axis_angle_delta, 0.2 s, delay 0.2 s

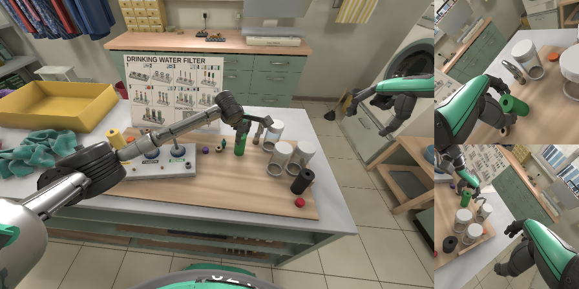R 472 -326 1122, 2 1 -100, 86 51 2, 68, tips 15 5 124, 24 89 125, 6 89 125, -10 40 66, -22 39 60. L 549 -23 953, 0 0 -100, -94 34 0, 44, tips 15 -17 125, 23 -76 125, 7 -76 125, -10 -40 66, -21 -39 60. Base. Head 7 45. Camera 99 10 1392, 67 9 -74, 12 -99 -1

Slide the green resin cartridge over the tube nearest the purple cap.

right position: 0.0 0.0 0.0; thumb: 0.0 0.0 0.0; index: 0.0 0.1 0.0; middle: 0.0 0.0 0.0; ring: 0.0 0.0 -0.1; little: 0.0 0.0 0.0
left position: 0.0 0.0 0.0; gripper: 3.1; thumb: 0.0 -0.6 0.0; index: 0.0 0.7 0.0; middle: 0.0 0.8 0.0; ring: 0.0 0.0 0.0; little: 0.0 0.0 0.0
base: 0.0 0.0 0.0
